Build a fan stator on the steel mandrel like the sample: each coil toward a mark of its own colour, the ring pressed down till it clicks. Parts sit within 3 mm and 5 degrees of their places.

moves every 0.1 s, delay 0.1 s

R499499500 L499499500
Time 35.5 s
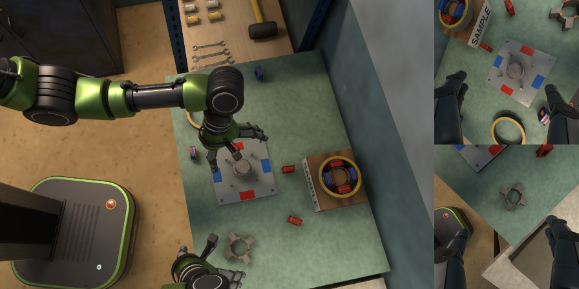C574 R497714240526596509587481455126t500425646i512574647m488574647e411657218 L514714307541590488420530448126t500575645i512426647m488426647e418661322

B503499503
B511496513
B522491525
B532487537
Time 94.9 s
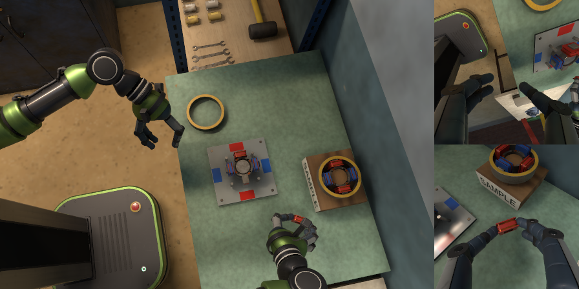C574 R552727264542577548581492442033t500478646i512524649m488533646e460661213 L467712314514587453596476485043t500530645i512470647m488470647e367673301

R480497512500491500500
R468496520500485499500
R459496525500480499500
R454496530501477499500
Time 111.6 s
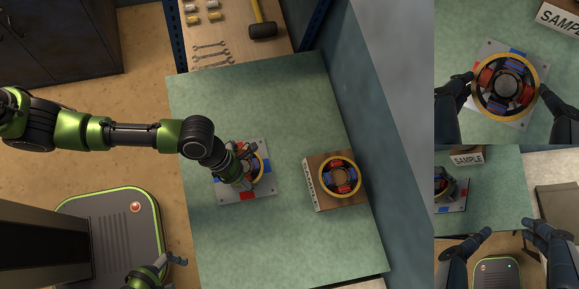C574 R482713232563577512519500402050t500466646i512533647m488533647e365665200 L518731301535592520548500412104t500560646i512439647m488439646e404675312

hold
L498503500
L498499500
L498496500
L498494500
L498493500
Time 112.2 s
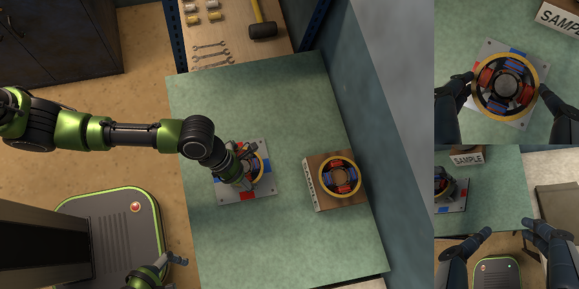C574 R483713232563577512519500402050t500466646i512533647m488533647e365665200 L518731301534592519548500412104t500560646i512439647m488439647e404675312

L498492500
L499492500
hold
hold
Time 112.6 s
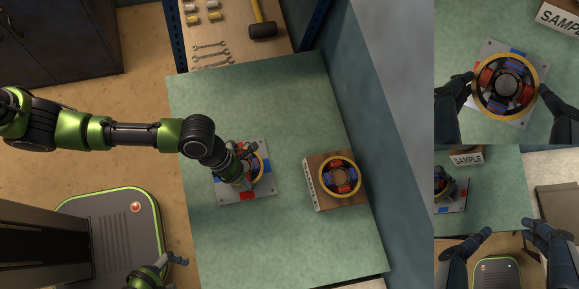C574 R483713232563577512519500402050t500466646i512533647m488533647e364665200 L518730301534592519548501412104t500560646i512439647m488439647e404675312

hold
hold
L499498500
L499499500500499499500t500473500m500524502
L498501499
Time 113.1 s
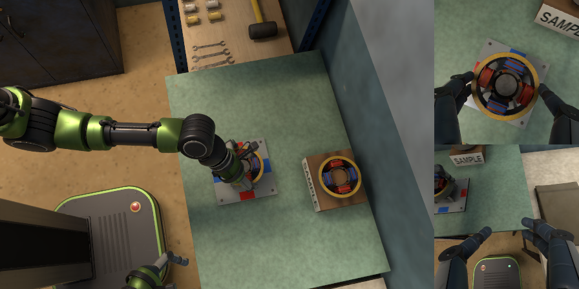C574 R482713232563577512519500402050t500466646i512533647m488533647e364665200 L518729301534592520548501412104t500560646i512439647m488439647e404675312

L498501499500498500500
L498501499
hold
hold
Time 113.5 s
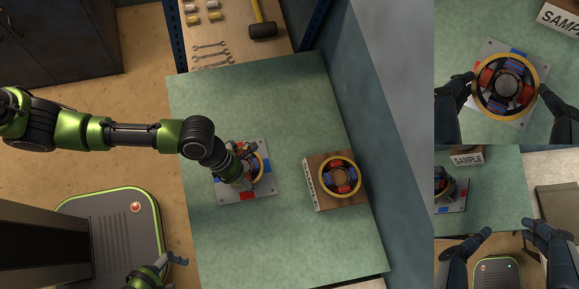C574 R482713232563577512519500402050t500466646i512533647m488533647e364665200 L518730301534592520550501413104t500560645i512439647m488439647e404675312

hold
L499500500t500486502i500512502m500512502
Lt500500501i500501500m500500501
Lt500502500i500499500m500499500
Lt500502500i500498500m500498500
Lt500503500i500497500m500497500
Lt500509500i500492500m500492500
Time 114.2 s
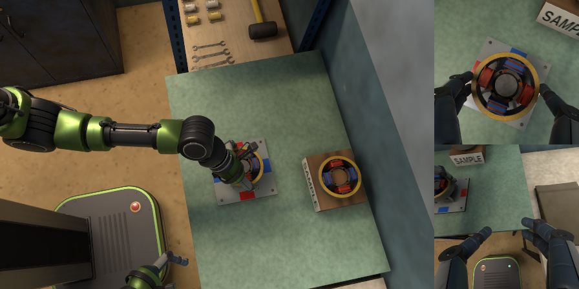C574 R482713232563577512519500402050t500466646i512533647m488533647e365665200 L518731301534592520550501413110t500563645i512436647m488437647e404675312

Lt500509501i500492500m500491500
Lt500508501i500493500m500493500
Lt500505500i500496500
Lm500499500
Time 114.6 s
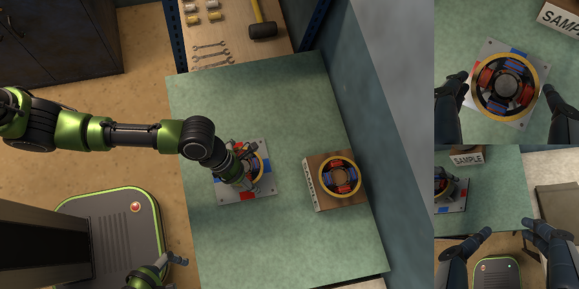C574 R482713232563577512519500402050t500466646i512533647m488533647e365665200 L518731301534592520550501413126t500574646i512427646m488427647e404675312

hold
hold
L499487500
L497475501
L490462507
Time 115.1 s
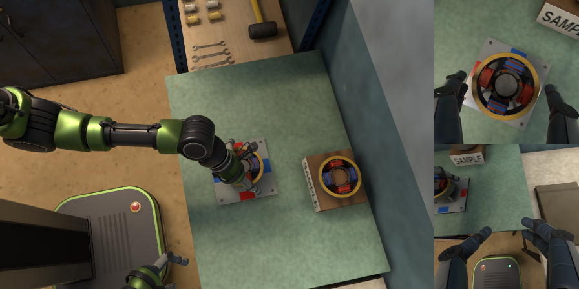C574 R482713232563577512519500402050t500466646i512533647m488533647e365665200 L518728301534592520550501413126t500575646i512426646m488426647e404675312

L481458515
L469461526
L460468533
L455477537
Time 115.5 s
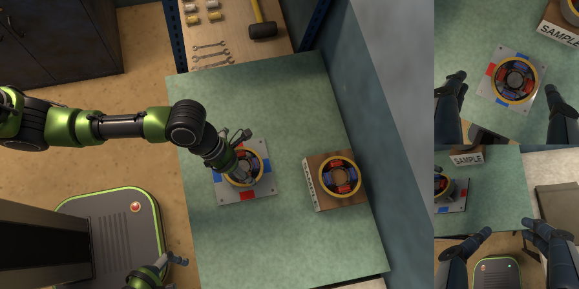C574 R482713232563577512519500402050t500466646i512533647m488533647e365665200 L510716307534592520550500413126t500575646i512426646m488426647e397676313

L456482536
L461487532
L468490526
L476493519
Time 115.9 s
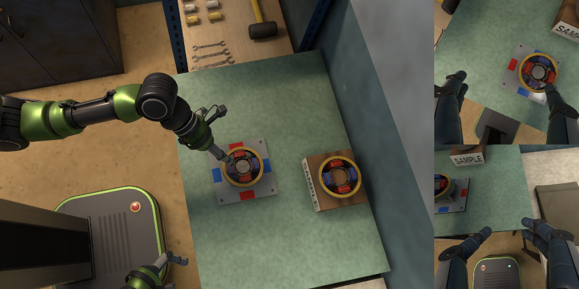C574 R482713232563577512519500402050t500466646i512533647m488533647e365665200 L497711318534592520550500413126t500575646i512426646m488426647e385676312

L483495514
L490497508
hold
hold
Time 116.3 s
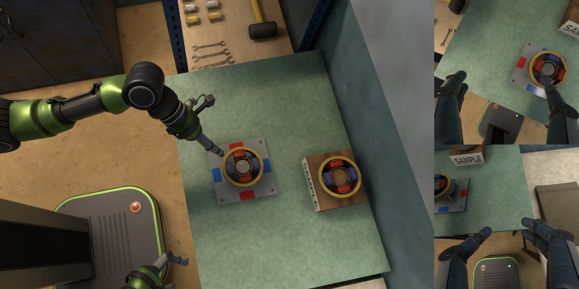C574 R482713232563577512519500402050t500466646i512533647m488533647e365665200 L493709322534592520550500413126t500575646i512426646m488426647e382676312

L499500500
hold
hold
hold
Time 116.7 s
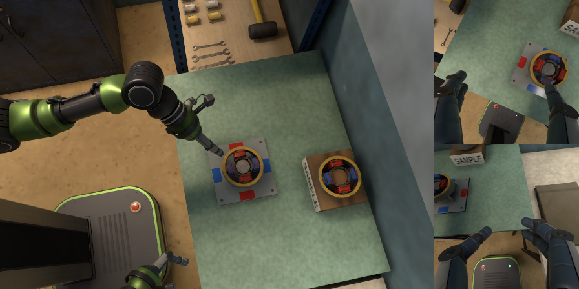C574 R482713232563577512519500402050t500466646i512533647m488533647e365665200 L493709322534592520550501413126t500575646i512426646m488426647e382676312

hold
hold
hold
hold
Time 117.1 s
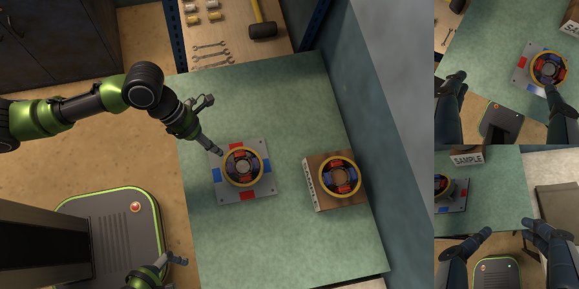C574 R482713232563577512519500402050t500466646i512533647m488533647e365665200 L493710322534592520550501413126t500575646i512426646m488426647e382676312

done
